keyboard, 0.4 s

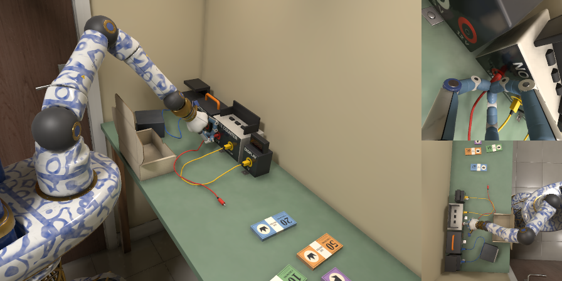R 52 698 1173, 60 74 31, 72 -33 -61, 0, tips 0 -10 133, 4 2 130, -8 5 135. Base. Camera 745, 3 52 85, 100 -6 0

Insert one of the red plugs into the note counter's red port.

> z17 thumb 0 -21 9 index 21 12 12 middle -24 14 14
